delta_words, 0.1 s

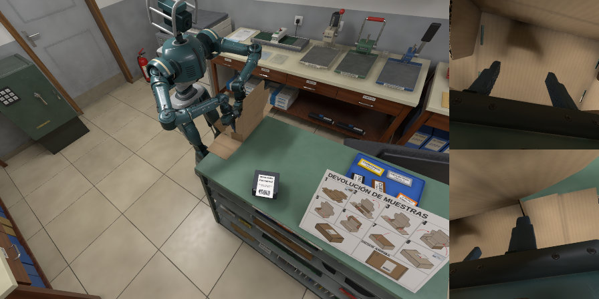R -17 849 851, 30 93 -23, -60 0 -80, 0. L 44 882 1003, 17 97 -15, -61 -1 -80, 77. Base. Camera 1786, -8 76 64, 100 10 0

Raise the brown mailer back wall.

R right 1 down 6 near 2 tipaway 0 open 1 L right 1 up 39 away 27 tipnear 3 tipright 4 close 1 B500500500
